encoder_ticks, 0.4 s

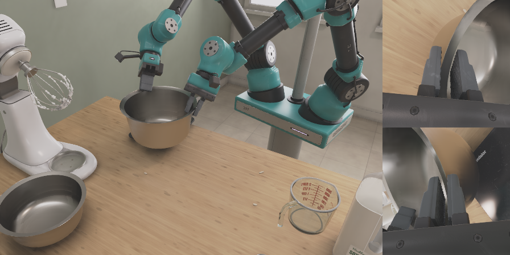R joints -8 30 92 12 23 21, 729 -190 186, 57 43 -70, -26 -71 -65, 8. L joints -27 38 104 -78 35 129, 706 2 169, 62 5 -78, 55 -74 38, 15. Camera 1290 572 641, -60 -58 -55, -70 71 0
1957,2385,3090,2179,2310,2289,8,1740,2477,3236,1163,2449,3513,15

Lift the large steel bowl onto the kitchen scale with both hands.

2035,2320,3147,2297,2355,2082,0,1647,2484,3288,1154,2511,3641,0
